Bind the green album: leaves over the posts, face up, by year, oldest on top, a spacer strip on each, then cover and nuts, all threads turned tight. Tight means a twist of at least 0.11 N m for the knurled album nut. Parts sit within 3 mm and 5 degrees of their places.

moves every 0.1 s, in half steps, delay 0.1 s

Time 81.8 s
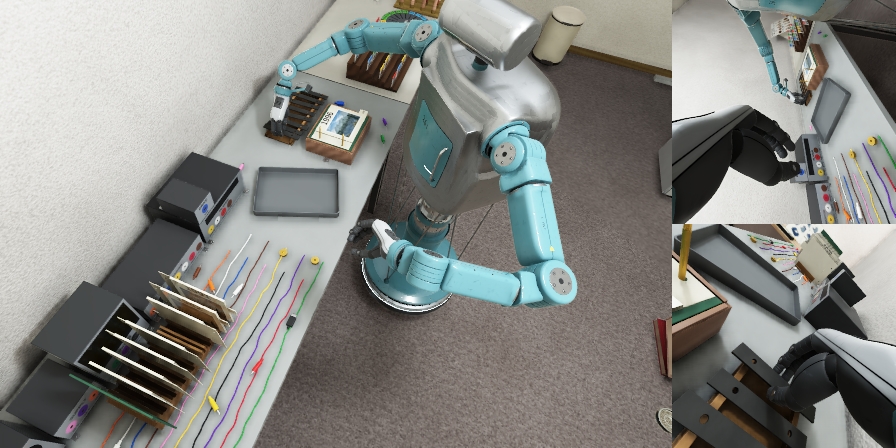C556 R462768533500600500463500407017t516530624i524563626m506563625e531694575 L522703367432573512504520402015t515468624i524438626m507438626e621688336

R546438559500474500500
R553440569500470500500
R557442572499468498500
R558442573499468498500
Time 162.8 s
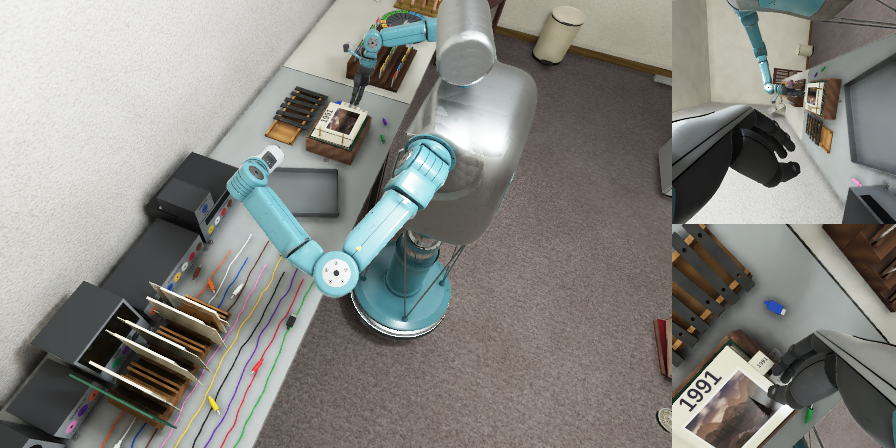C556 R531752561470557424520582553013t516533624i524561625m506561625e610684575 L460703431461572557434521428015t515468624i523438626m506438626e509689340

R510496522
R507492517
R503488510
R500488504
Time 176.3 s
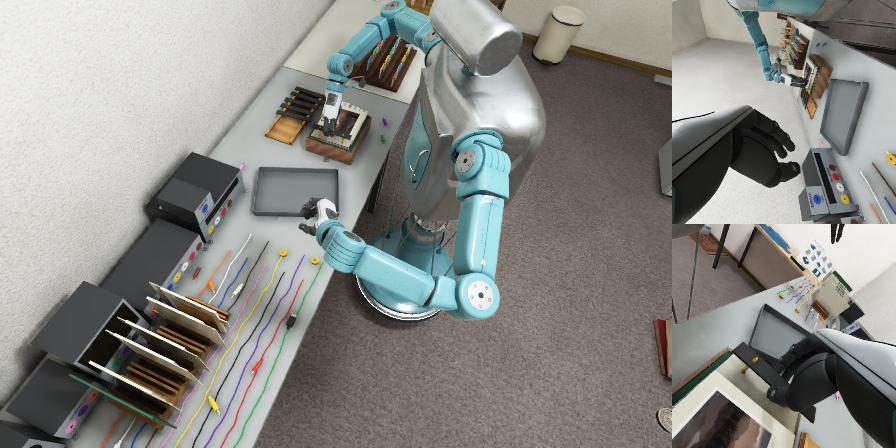C556 R509749513501600498467498406017t516531624i523564626m506563625e561685589 L491703384438572530478521405015t515468624i523438626m506438626e579689329

R500504500
R497504499
R499504498
R500506500500498500500t499509497i500496498m500496499
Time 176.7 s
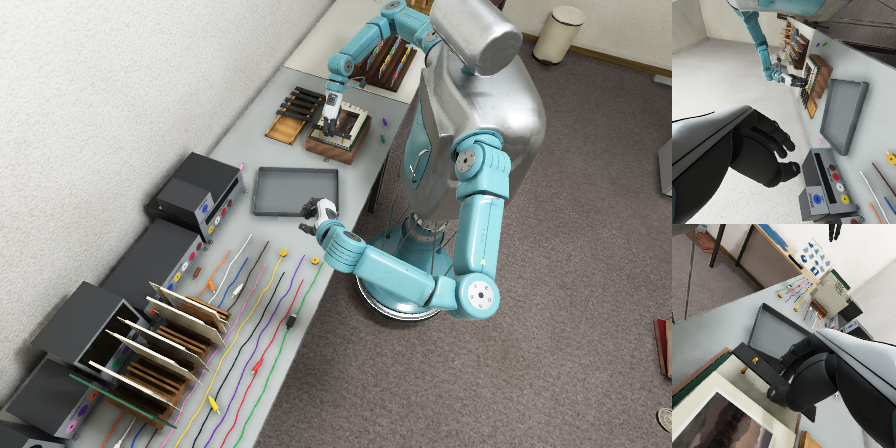C556 R509749513501600498465498406017t516530624i523563625m506563625e562685589 L491703384438572530478521405015t515468624i523438626m506438626e579689329

hold
hold
hold
R499504498504500498500
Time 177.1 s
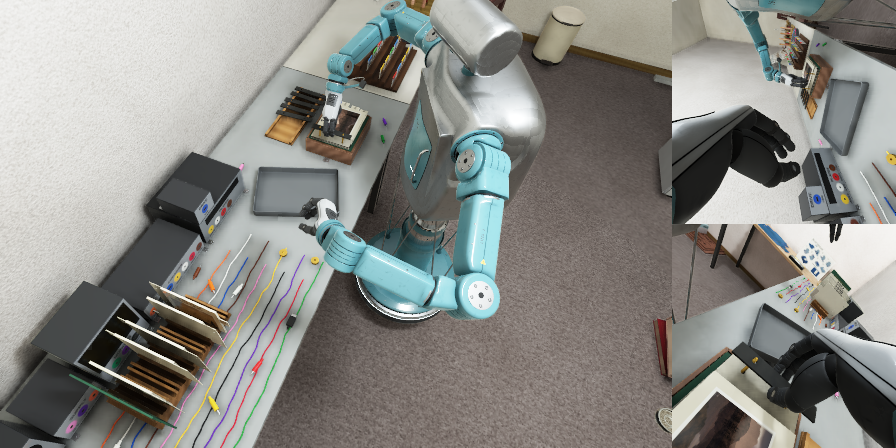C556 R509749513501600498466498406017t515530624i524563625m507563625e562686589 L491703384438572530478521405015t515468624i523438626m506438626e579689329

R499502498507500496500
hold
R500504500502498499500
R501504497
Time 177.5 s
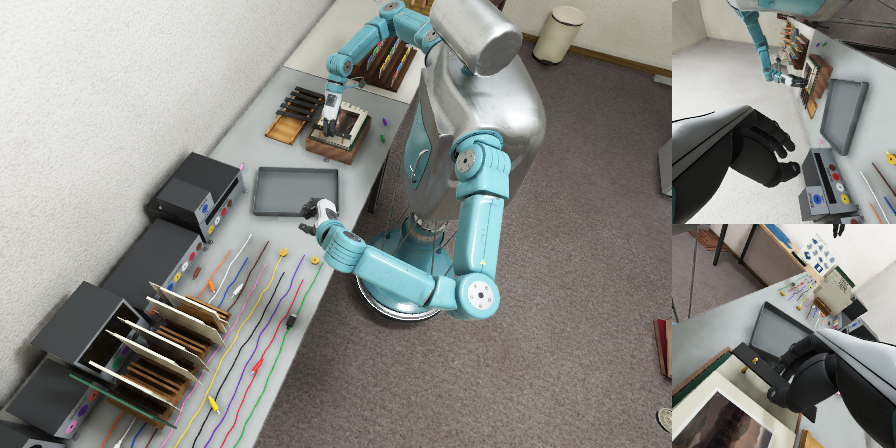C556 R509749513502600501466501406017t515530624i524563624m507563625e560686588 L491703384438572530478521405015t515468624i523438626m506438626e579689329

R501506497
R502506499
R501502502500502500500t501510498i500497500
R500502500
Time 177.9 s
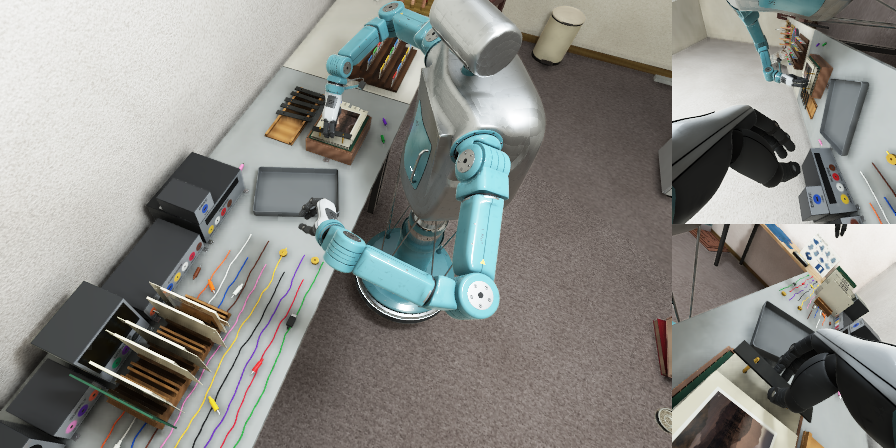C556 R509750513502600501466501406018t515530624i524563624m507563625e560686588 L491703384438572530478521405015t515468624i523438626m506438626e579689329

R497502499
hold
R500502500
hold
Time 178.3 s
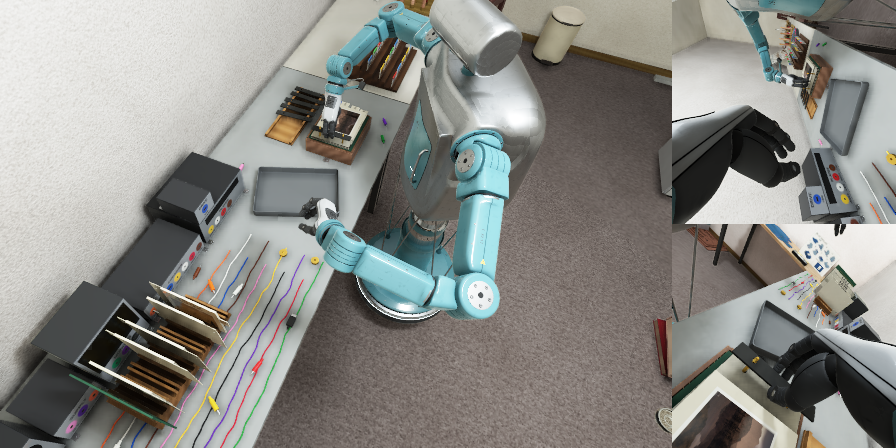C556 R509750513502600501465501406018t515531624i524564625m507563626e560687588 L491703384438572530478521405015t515468624i523438626m506438626e579689329

hold
hold
R500506500
R500512500
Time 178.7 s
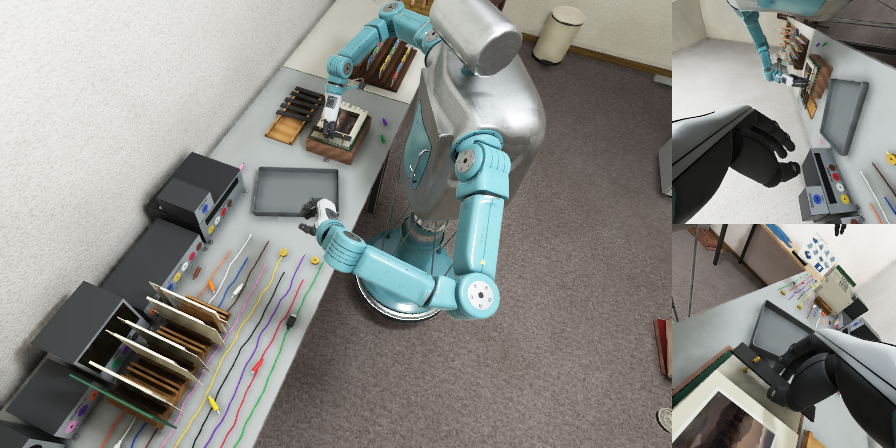C556 R509750513502600501465501406018t515531624i524564625m507563626e560687588 L491703384438572530478521405015t515468624i523438626m506438626e579689329

R500520500e495500498
R500524500
R500520500
R502516499t501507499m499496499
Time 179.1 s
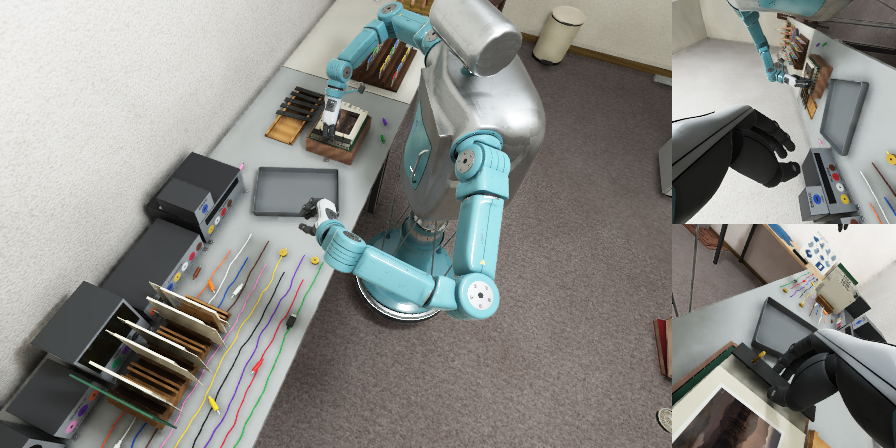C556 R509755513502600501465501406018t515531624i524564625m507563626e559687588 L491703384438572530478521405015t515468624i523438626m506438626e579689329

R500508500t500502500i500499500m500499500
Rt500499500i500501500m500501500
Ri500502500
Rt500498500i500502500m500502500
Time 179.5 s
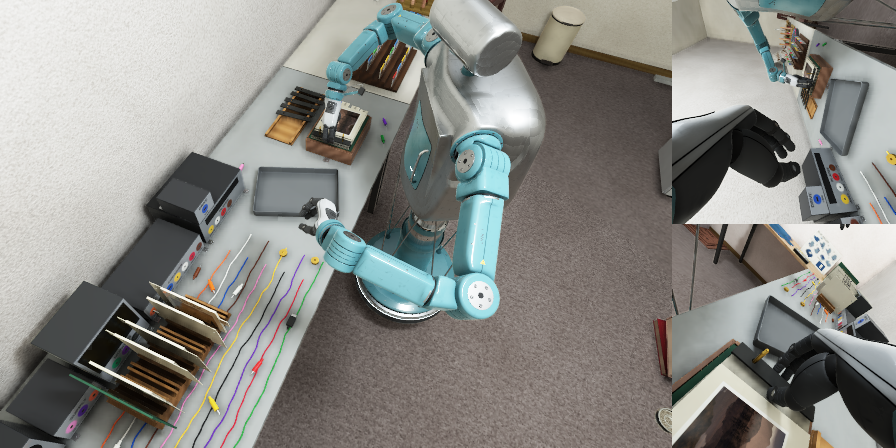C556 R509756513502600501465501406020t515530624i524565626m506565626e559688587 L491703384438572530478521405015t515468624i523438626m506438626e579689329

Rt500497500i500503500m500503500
Rt500496500i500503500m500503500
Rt500496500i500502500
Rt500496500
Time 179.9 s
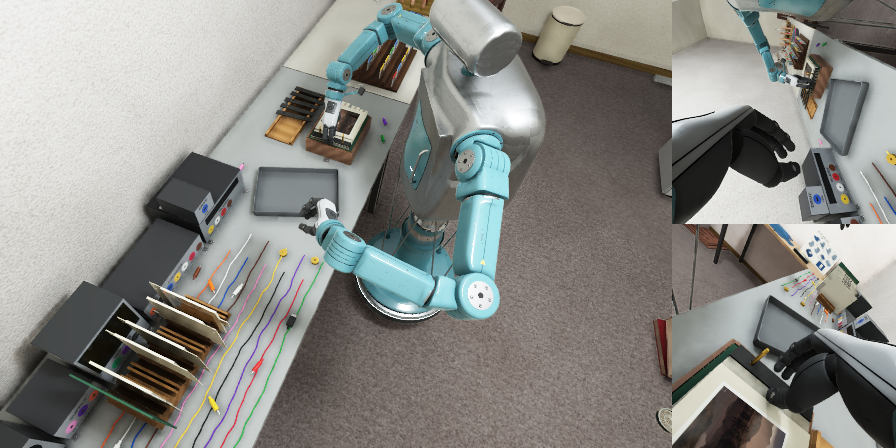C556 R509756513502600501465501406025t515527624i524568626m507568626e559688587 L491703384438572530478521405015t515468624i523438626m506438626e579689329

hold
R500498500
R500488500
R500474500
R500456500t500499500m500501500
R500446500t500501500
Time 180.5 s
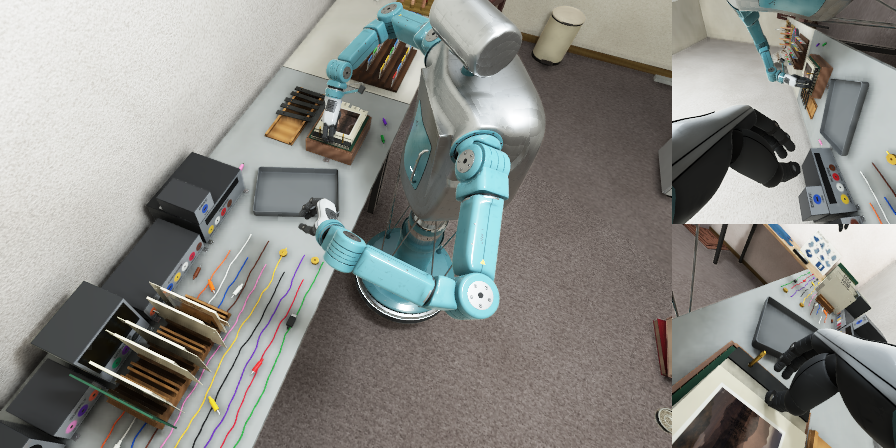C556 R509753513502600501465501406028t515525624i524568626m507568626e560687588 L491703384438572530478521405015t515468624i523438626m506438626e579689329

R500450500m500500499
R500464500
R500480500
hold
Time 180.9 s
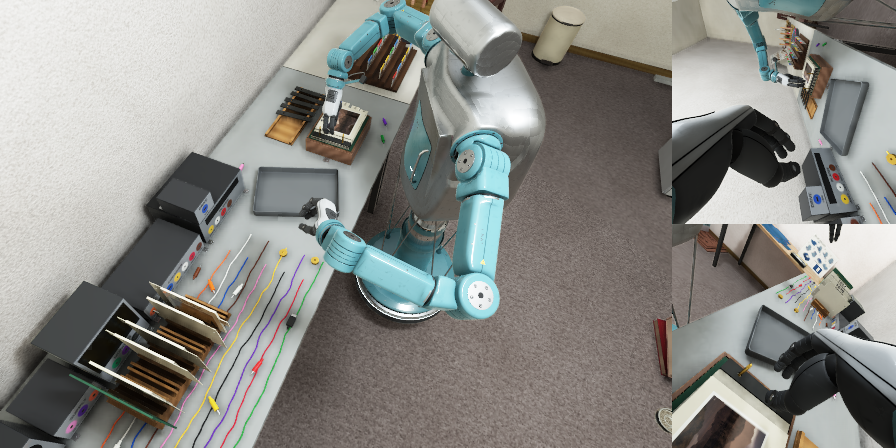C556 R509743513502600501465501406028t515525624i524568626m507568625e560683589 L491703384438572530478521405015t515468624i523438626m506438626e579689329

hold
hold
R497492499499500498500i499499500 L494508497
R495482496498502496500t500504499i499497499m500498499 L484520491500498500500
R489472492495506491500t500501500i500497500m500498500 L469534485500494500500
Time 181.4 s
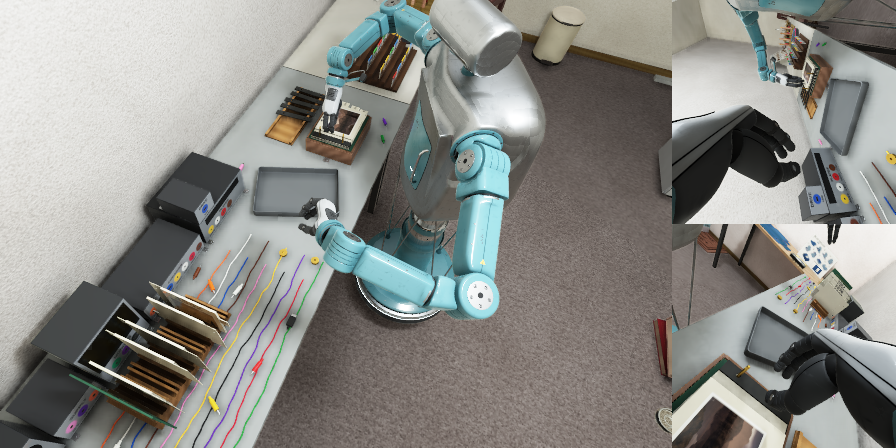C556 R509742513503600500465501406028t515525624i524568626m507568625e560683589 L490704384438572530478521405015t515468624i523438626m506438626e578689329

R483466486491508484500t500502500i500499500m500499500 L457546480500492500500
R474462482489512479500t500504500i500498500m500498500 L454552477499492498500
R471460479487516475500t500500501i500499500m500499500 L455550476499492498500
R470460478485516472500t500501500i500498500 L465540482500494500500
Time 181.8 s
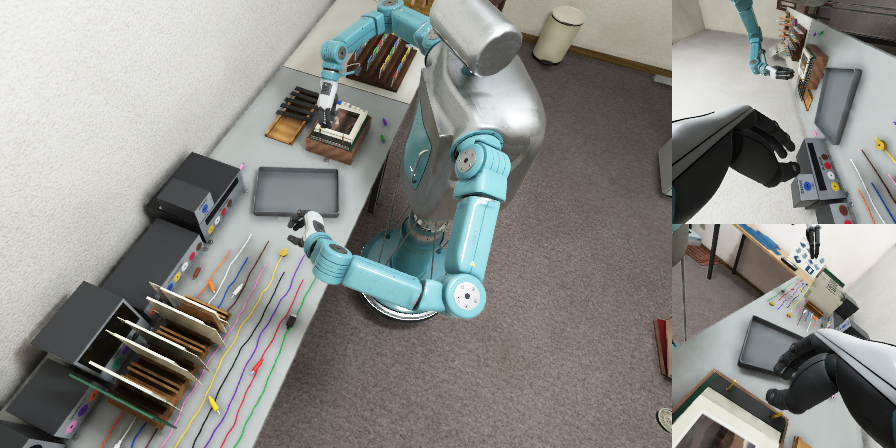C556 R506735510513599494460500408023t516528624i524566625m507566625e556683587 L482713380437573527483521404015t515468624i523438626m506438626e574695332

R469462476482516471500t499499500i500501500 L478526489500496500500
R469462476482518471500i500501500 L488512495
R467462477485518472500i500501500 L497504499
R469464476485518472500
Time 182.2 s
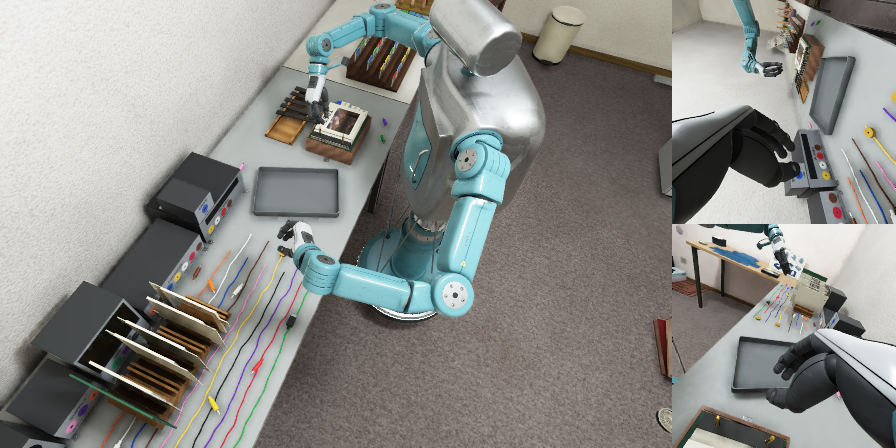C556 R500726504532593480449499414022t515528624i524565625m506566625e549685583 L477719377436573525486521403015t515468624i523438626m506438626e570699335

R469464476485518472500
R469464476484518470500
R470466478482518471500
R470466478483518473500
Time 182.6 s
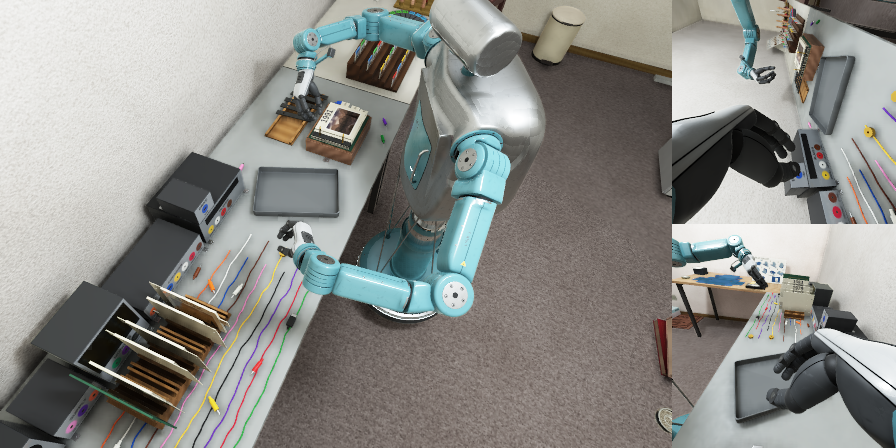C556 R494718499547581464438502422022t515528624i524566625m506566625e542686578 L477719377436573525486521403015t515468624i523438626m506438626e570699335

R472466477485518472500e476496481
R471466475485518472500
R469466476483518473500
R472466477482518471500
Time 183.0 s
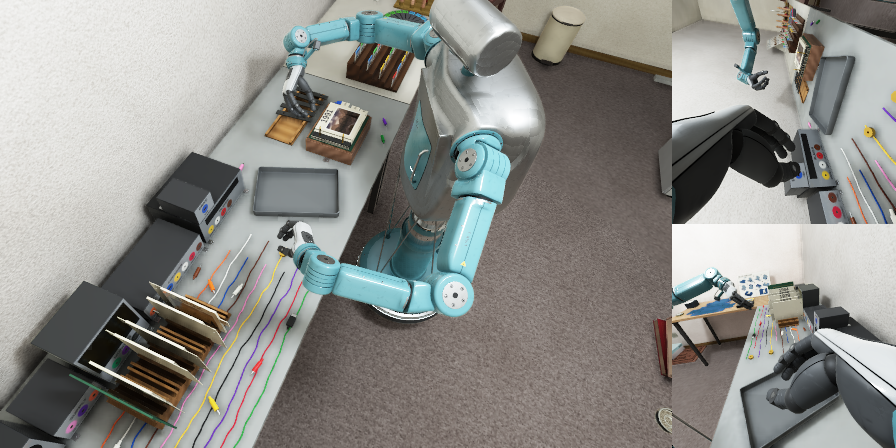C556 R488710493557564449429507430022t515528624i524566625m506566625e537686574 L477719377436573525486521403015t515468624i523438626m506438626e570699335

R472466477485516472500
R475470479487516475500
R479474482487514480500
R484482488490510485500
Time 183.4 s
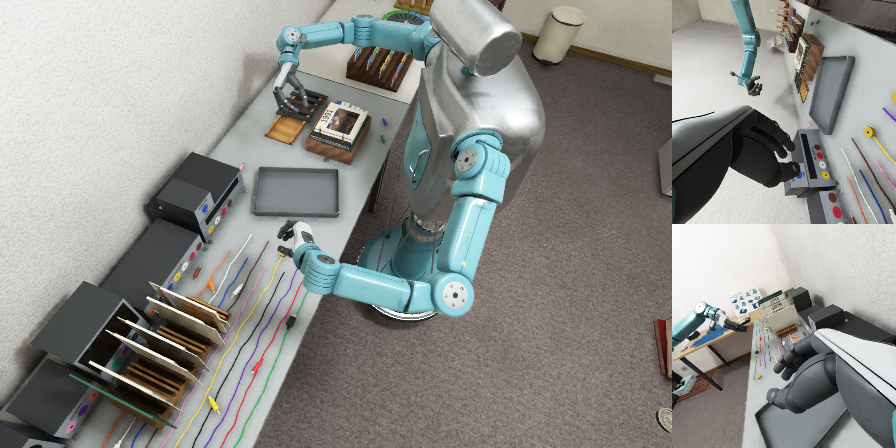C556 R482702488561546435423514438022t515528624i524566625m506566625e533687569 L477719377436573525486521403015t515468624i523438626m506438626e570699335

R491488491494506489500
R495494496497504495500
hold
hold
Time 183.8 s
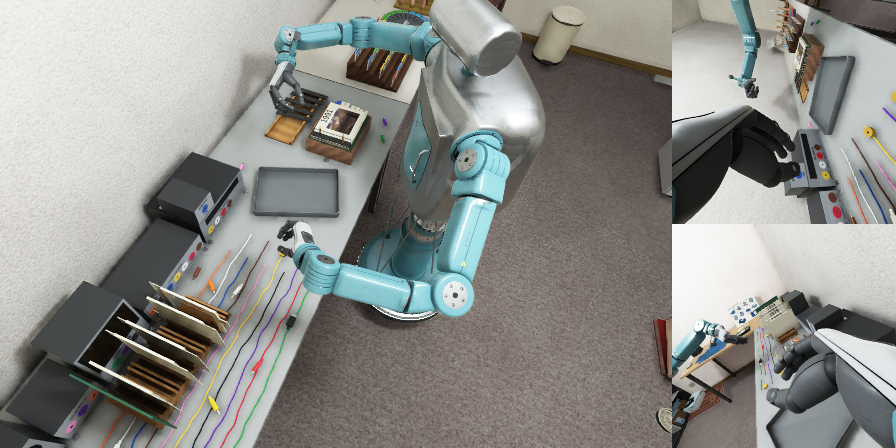C556 R480699485561537430421518441022t515528624i524566625m506566625e532688568 L477719377436573525486521403015t515468624i523438626m506438626e570699335

hold
B501505498
B504512496
B507521493
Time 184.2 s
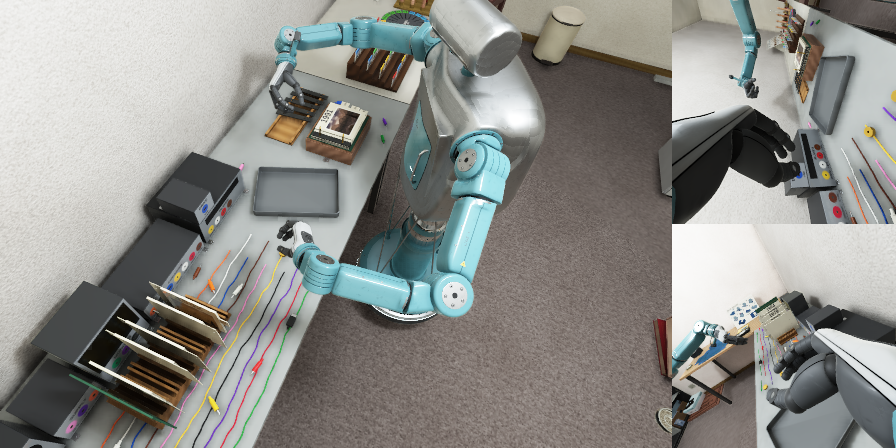C556 R480699485560537429421517442022t515528624i524566625m506566625e533688568 L477719376436573525486521403015t515468624i523438626m506438626e570699334

B509529490
B512536487
B514543485
B516549484
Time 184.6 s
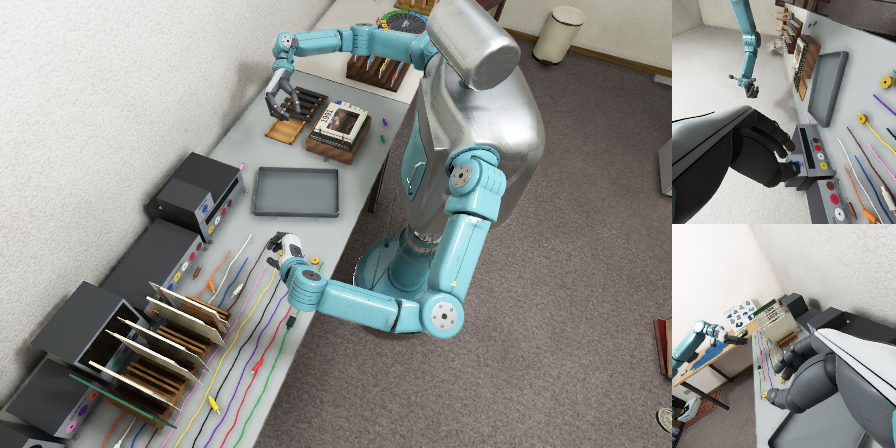C556 R476699475558537427419517444022t515528624i524566625m506566625e532688558 L470719367437573527483521404015t515468624i523438626m506438626e563699323

B518554482
B519558480
B520562479
B521564478
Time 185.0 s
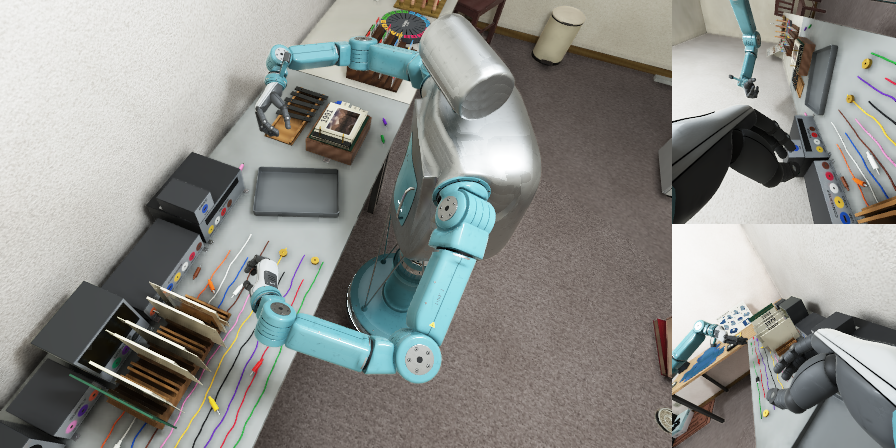C556 R470699458553537424416517449022t515528624i524566625m506566625e531688538 L457719350439573531477521405015t515468624i523438626m506438626e548699302

L499500498 B521564478
B521564478
B521563478
B520560479
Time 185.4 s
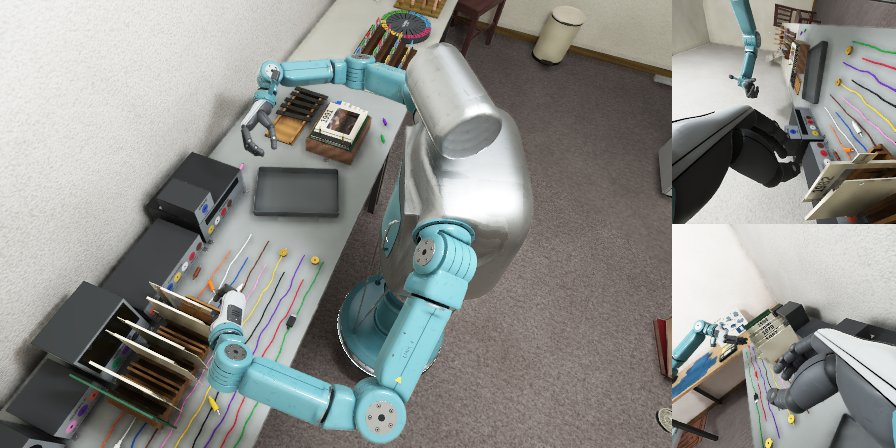C556 R461699438548537420412517455022t515528624i524566625m506566625e528688513 L441719331441573535470521407015t515468624i523438626m506438626e529699277

B519556481
B517552482
B515547484
B513541486
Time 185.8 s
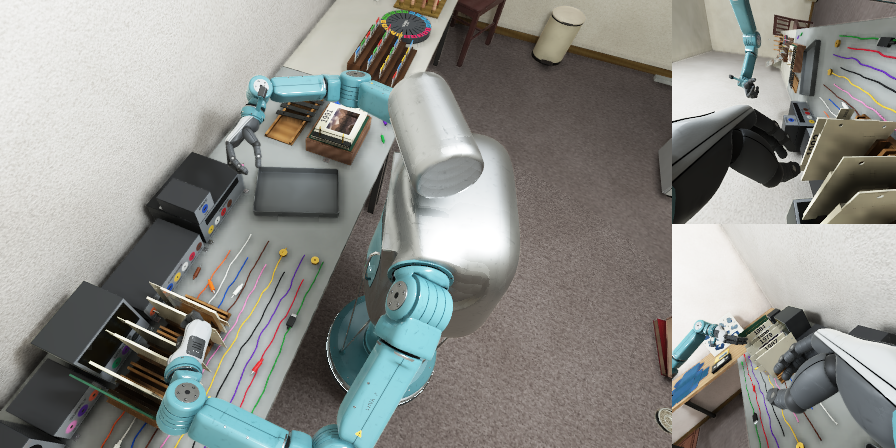C556 R453699421543537418410518460022t515528624i524566625m506566625e523688492 L426719316444573539465521409015t515468624i523438626m506438626e510699256

B511534488
B509526491
B506518494
R501500502 B503510497
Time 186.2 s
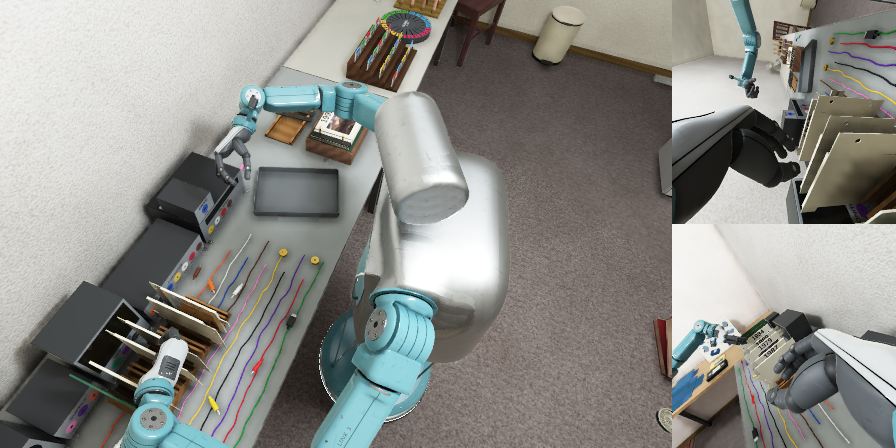C556 R447699412541537416409518463022t515528624i524566625m506566625e520688479 L417719307445573540462521410015t515468624i523438626m506438626e497699244

hold
hold
hold
hold
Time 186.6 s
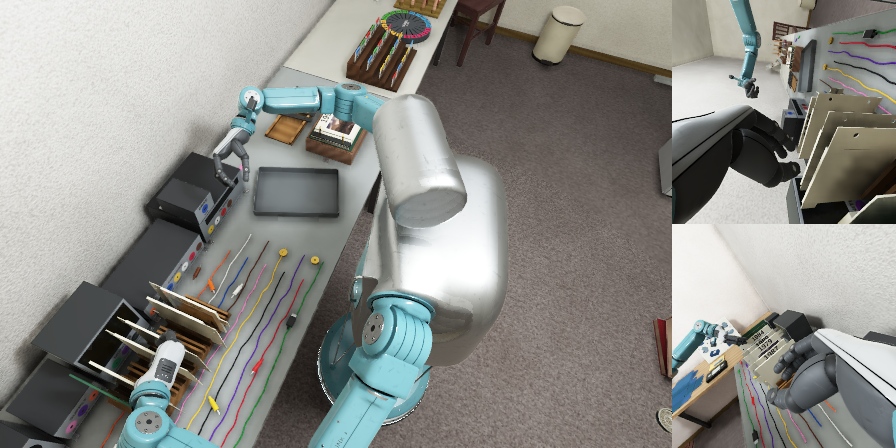C556 R447699411540537416409517464022t515528624i524566625m506566625e519688477 L416719307445573541462521410015t515468624i523438626m506438626e496699242

hold
L499510498
L499520498
L499534498
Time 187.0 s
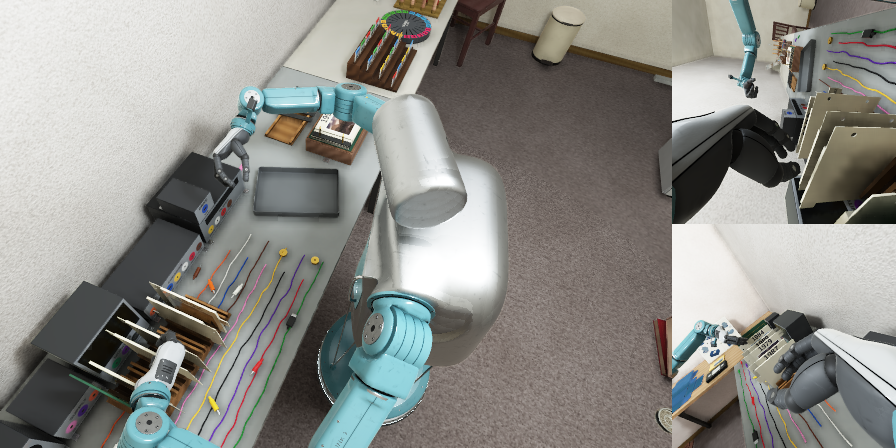C556 R447699411540537416409518464022t515528624i524566625m506566625e519688477 L416720307445573541462521410015t515468624i523438626m506438626e496699242

L500542496
L501540497
L499534498
L499528498
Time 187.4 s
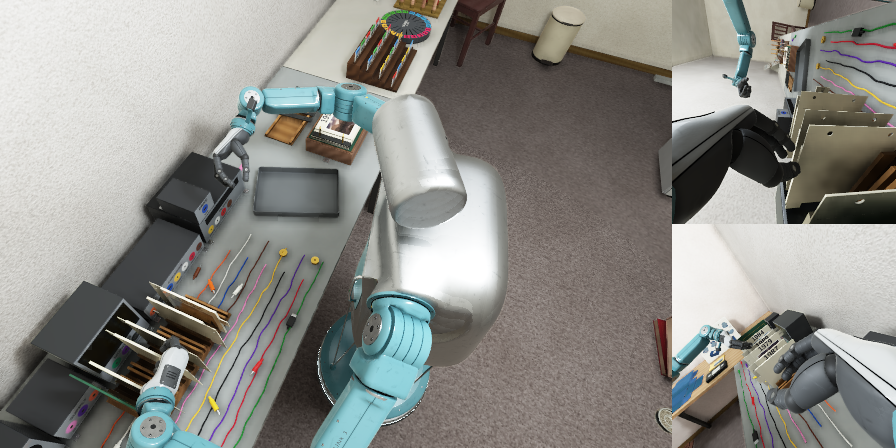C556 R447699411540537416409518464022t515528624i524566625m506566625e519688477 L416728306445573541462521410015t515468624i523438626m506438626e497702243

L500524500
L500516500
L500510500
hold
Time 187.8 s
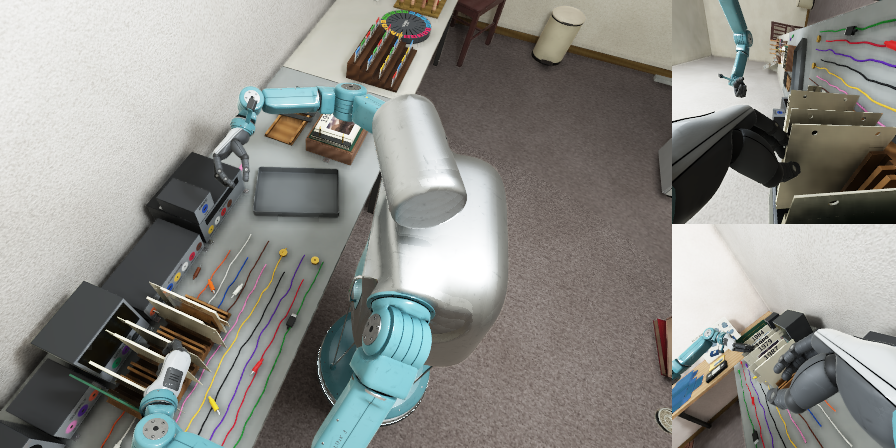C556 R447699411540537416409518464022t515528624i524566625m506566625e519688477 L416733306445573541462521410015t515468624i523438626m506438626e497704244

L500502500
Lt500498501i500503500m500504500
Lt500496501i500506500m500506500
hold
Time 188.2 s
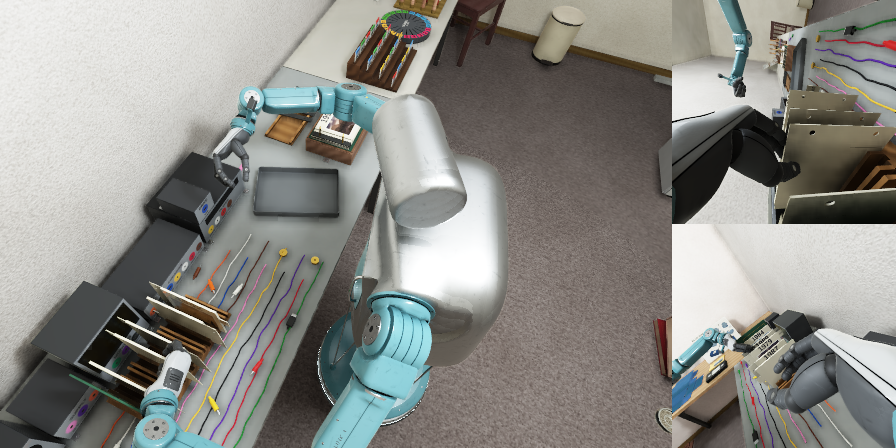C556 R447699411540537416409518464022t515528624i524566625m506566625e519688477 L416733306445573541462521410013t515468624i524439626m506439626e497705245

Lt500494500i500506500m500506500
Lt500494500i500506500m500506500
Lt500494499i500506499m500506499
Lt500493497i499503498m500504497
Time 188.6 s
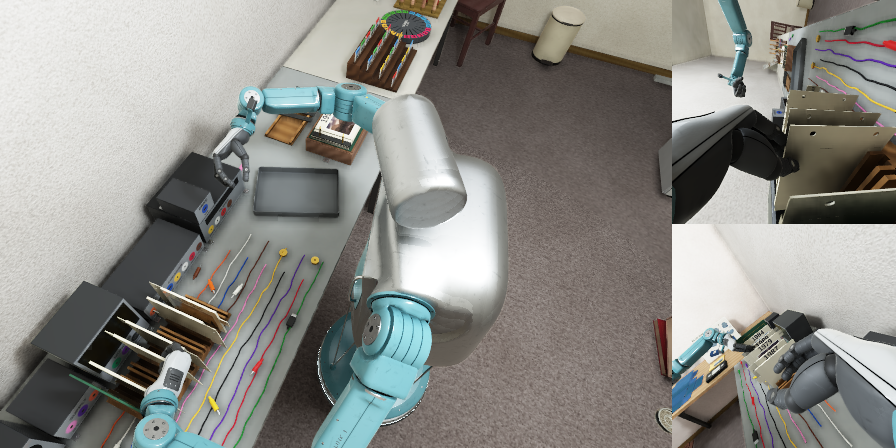C556 R447699411540537416409518464022t515528624i524566625m506566625e519688477 L416733306445573541462521410003t515464625i524446626m506445627e497705245

Lt501487495i499504498m499506496
Lt502481492i498506497m499508495
Lt502483493
Lt502483494i498507497m499509495
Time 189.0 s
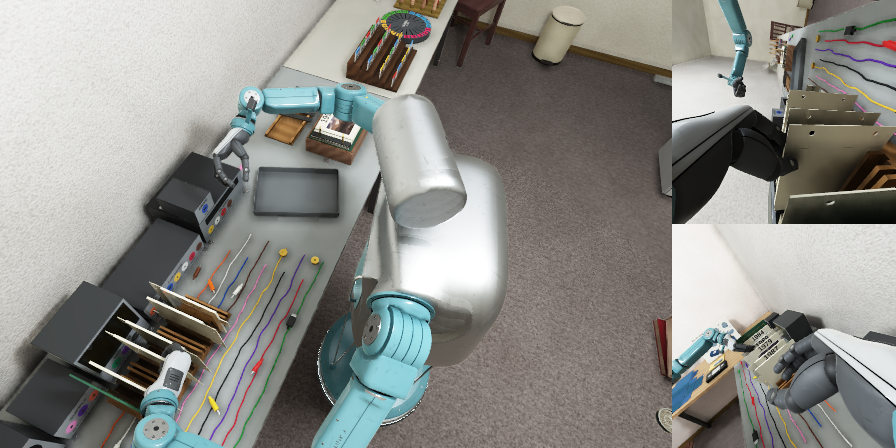C556 R447699411540537416409518464022t515528624i524566625m506566625e519688477 L416733306445573541462521410001t515462624i524447625m506445626e497705245

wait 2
L500486500
L500470500
L500446500
L500426500
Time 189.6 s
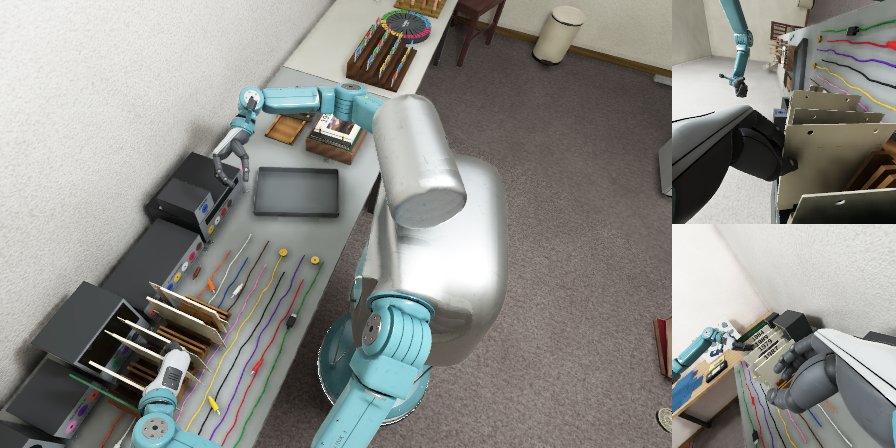C556 R447699411540537416409518464022t515528624i524566625m506566625e519688477 L416730306445573540462521410001t515462624i523447625m506445625e497703244

L500406500e490460485
L500394500
L502388499
L501388502501500502500
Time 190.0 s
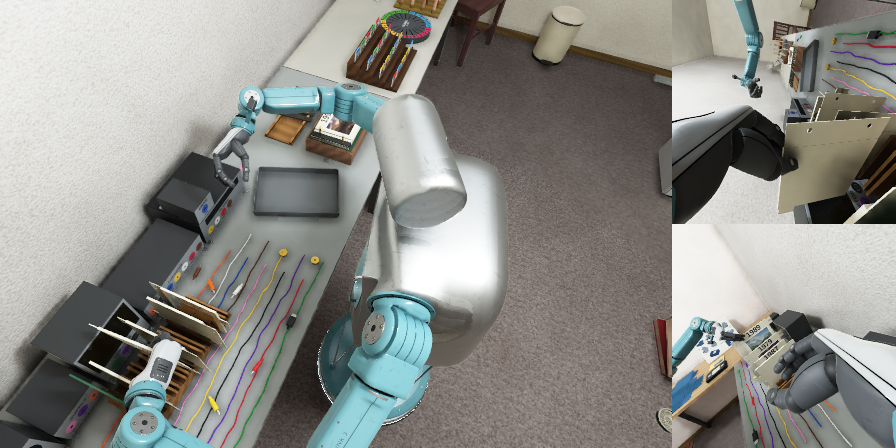C556 R447699411540537416409518464022t515528624i524566625m506566625e519688477 L416711306445573540462521410000t515462624i523447625m506446625e494696241

L503394505
L507406510503504501500
L520430524505510502500
L533456539509514504500
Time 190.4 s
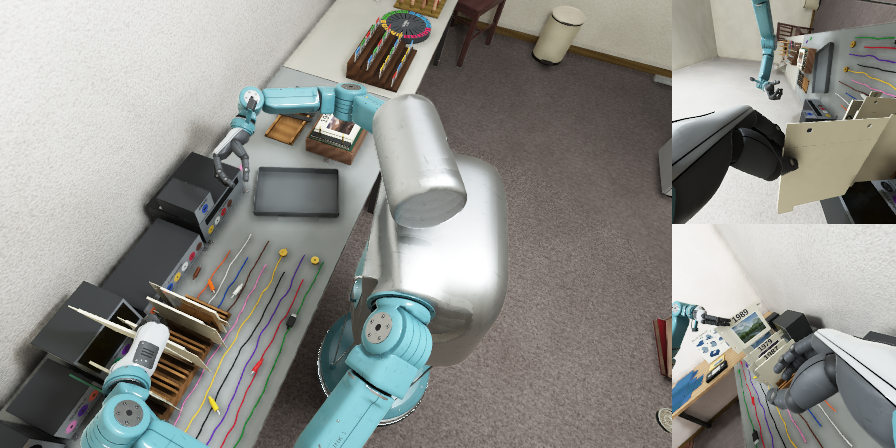C556 R447699411540537416409518464022t515528624i524566625m506566625e519688477 L417689307445573541461521410000t515462624i523447625m506446625e489689242

L548488556512520505500e504510500
L558512569515526506500
L564526577516530505500
L565528578517532507500
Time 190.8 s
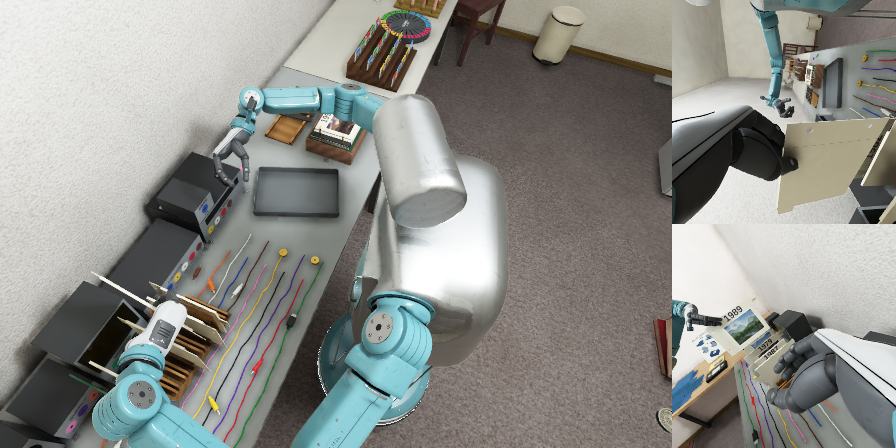C556 R447699411540537416409518464022t515528624i524566625m506566625e519688477 L427685318449567554448526419000t515461624i523447625m506446625e489691243

L566530580517532507500
L566530580517530507500
L566530580516530505500e496546534
L564530581516532505500e494546540
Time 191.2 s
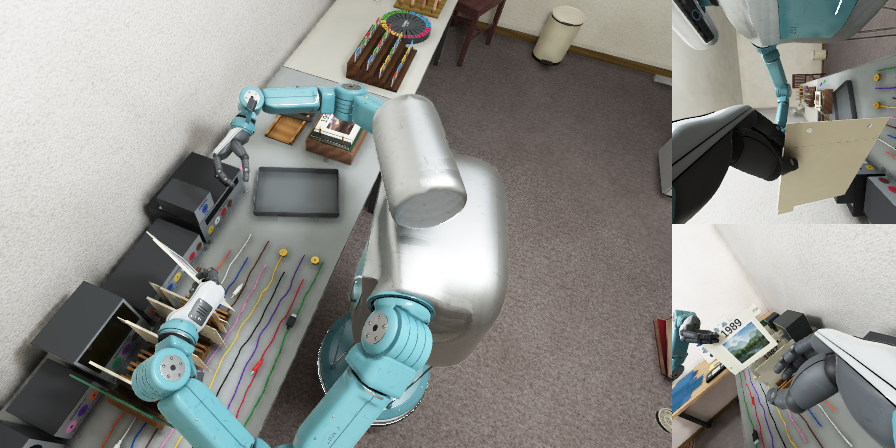C556 R447699411540537416409518464022t515528624i524566625m506566625e519688477 L441691336461557572430532436000t515461624i523447625m506446625e489701249

L564530581517532507500
L565530578517530507500
L559528571515526506500
L549522562512524505500
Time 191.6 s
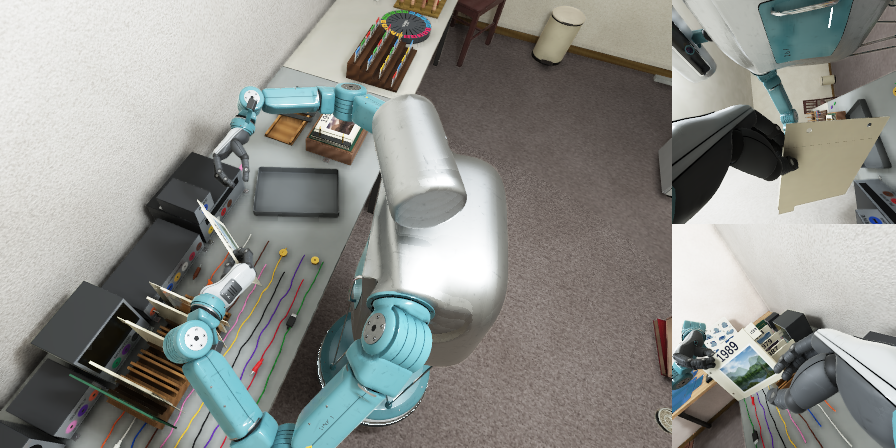C556 R447699411540537416409518464022t515528624i524566625m506566625e519688477 L456697354477546585417535458000t515461624i523447625m506446625e488712259

L536516546508518502500
L522510529505510502500
L511506512503504501500
L505502504503502501500
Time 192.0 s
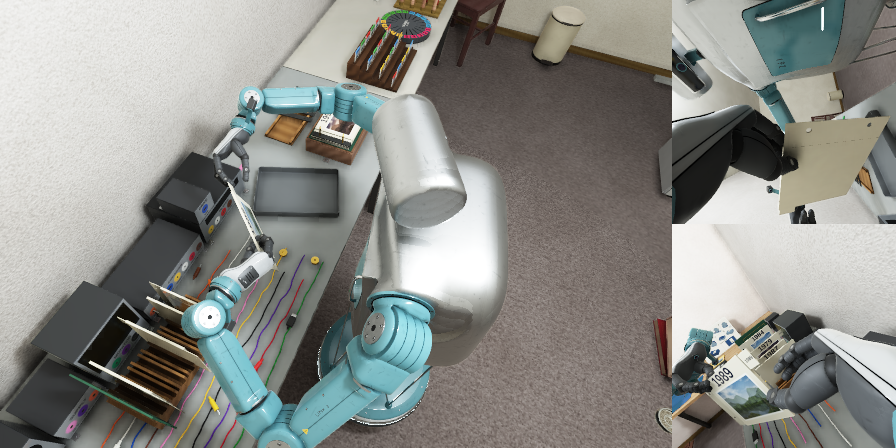C556 R447699411540537416409518464022t515528624i524566625m506566625e519688477 L464700364487540591411536471000t515461624i523447625m506446625e488718267

hold
hold
R498506496500500496500
R498512492499498489500
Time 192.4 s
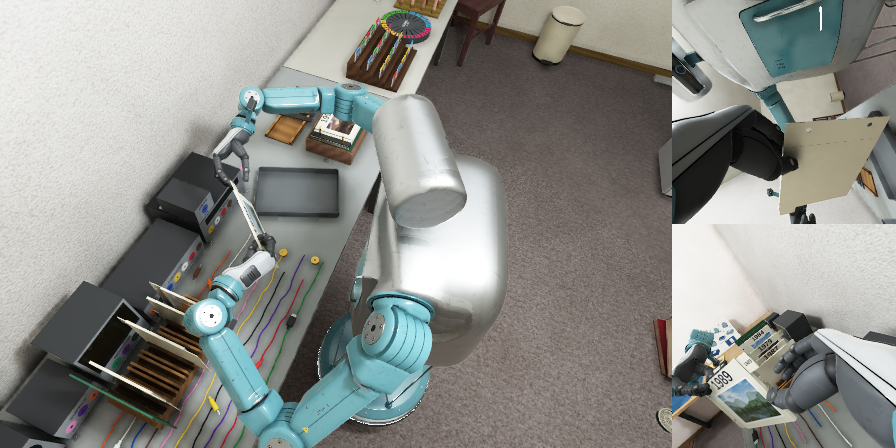C556 R447699411540537416409518464022t515528624i524566625m506566625e519688477 L465700365488539591411536473000t515461624i523446625m506446625e488718268

R500518487497498486500
R503520480497498486500 Lt500484494
R510520472499498489500
R515516469499498494500
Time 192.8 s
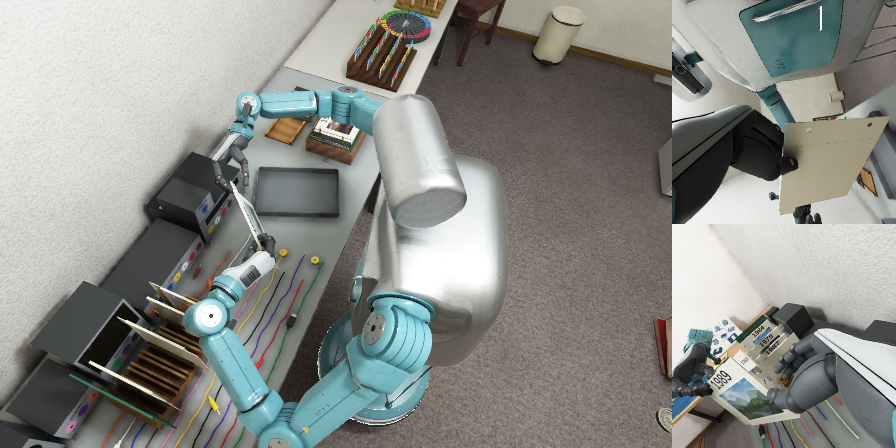C556 R447702408544532416411525462022t515528624i524566625m506566625e517689475 L465700365488539591411536473000t515461624i523447625m506446625e488718267

R517512468
R516510471
R514508479
R509504486
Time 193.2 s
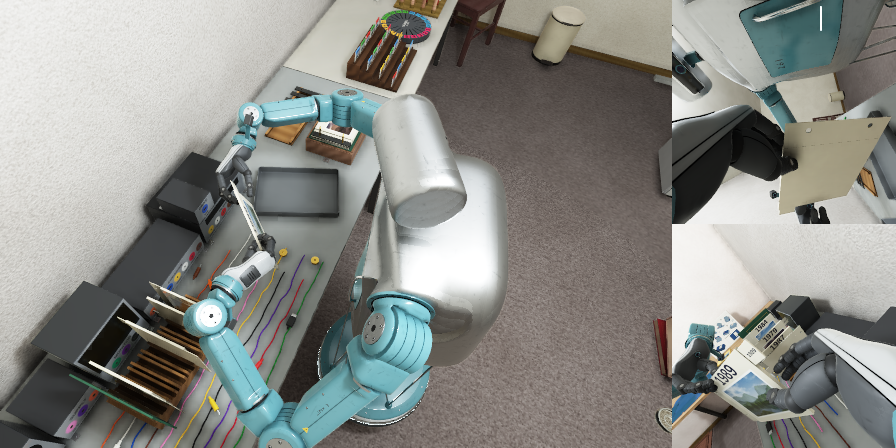C556 R450705402546530416412527461022t515528624i524566625m506566625e518691475 L465700365488539591411536473000t515461624i523447625m506446625e488718267

R503502494
R501502497
hold
Rt500504500i500495500m500496500
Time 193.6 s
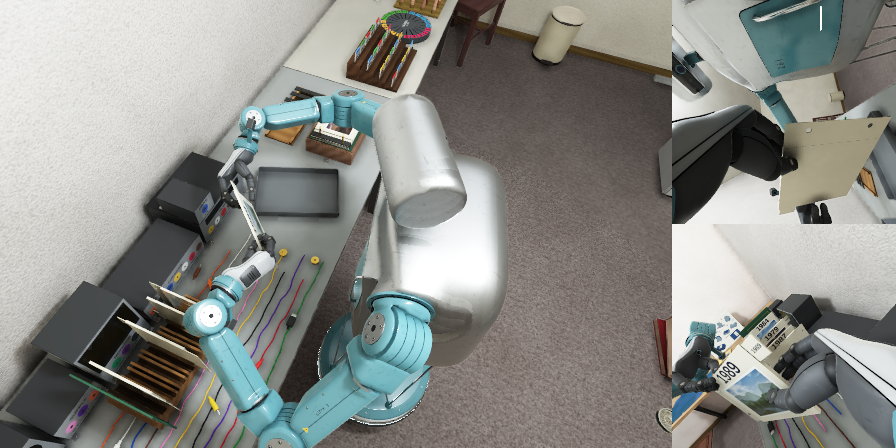C556 R451706400546530416412527461022t515528624i524566625m506566625e518692475 L465700365488539591411536473000t515461624i523447625m506446625e488718267

hold
Rt500504500i500495500
Rt500504500i500495500m500496500
Ri500495500m500496500
